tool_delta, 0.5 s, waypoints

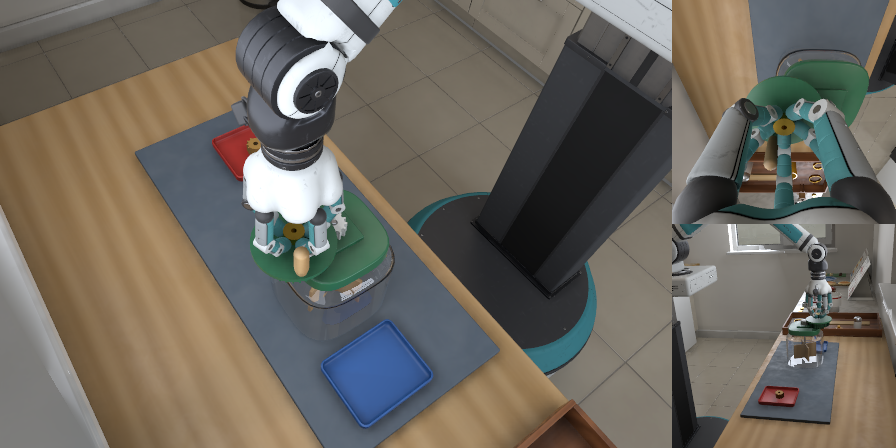R -21 534 342, 0 100 0, 95 0 -32, 20, tips 0 -17 146, 17 -6 145, 11 15 145, -10 15 146, -17 -5 146. Base. Camera 766, 5 83 55, 100 -6 0

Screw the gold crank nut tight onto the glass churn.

R500500501500499618485t500514492i481505489m490486491r510482488l518507489 B500500500
